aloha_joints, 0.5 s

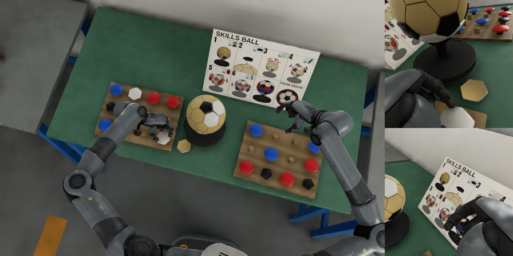R joints 48 71 -32 104 95 -63 25, 614 -199 1051, -16 39 -91, 93 37 0, 40, tips 17 7 124, 27 85 125, 6 44 75, -13 40 67. L joints 57 67 -68 80 126 -59 -38, 567 251 829, -36 -19 -92, -57 82 6, 24, tips 17 -19 123, 26 -74 125, 6 -44 75, -13 -40 66. Torso joints 625. Base. Camera 103 66 2334, 32 4 -95, 13 -99 0
[0.987, 1.165, -1.181, 1.398, 2.202, -1.034, -0.668, 0.25, 0.017, -0.019, 0.123, 0.026, -0.074, 0.125, 0.006, -0.044, 0.075, -0.013, -0.040, 0.066, 0.839, 1.243, -0.559, 1.821, 1.658, -1.091, 0.428, 0.42, 0.017, 0.007, 0.124, 0.027, 0.085, 0.125, 0.006, 0.044, 0.075, -0.013, 0.040, 0.067, 0.625, 0.000, 0.000, 0.000]

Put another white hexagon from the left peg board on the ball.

[0.984, 1.157, -1.181, 1.388, 2.203, -1.034, -0.674, 0.17, 0.017, -0.026, 0.123, 0.025, -0.067, 0.124, 0.006, -0.044, 0.073, -0.013, -0.040, 0.065, 0.841, 1.242, -0.560, 1.820, 1.658, -1.092, 0.428, 0.42, 0.017, 0.007, 0.123, 0.027, 0.085, 0.125, 0.006, 0.044, 0.075, -0.013, 0.040, 0.067, 0.625, 0.000, 0.000, 0.000]
